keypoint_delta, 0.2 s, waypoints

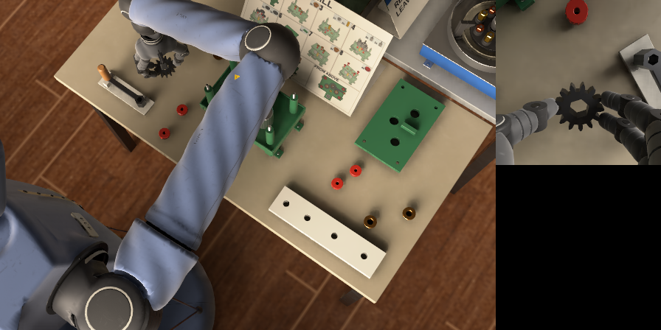R -324 1680 787, -1 100 0, -96 -1 -30, 52, tips 0 -37 176, 15 37 178, -15 37 178. Base. Camera 2509, -5 96 28, 100 5 0

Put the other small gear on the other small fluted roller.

R518455494480500507521500488t500520494i500484496m500484496 B500500500
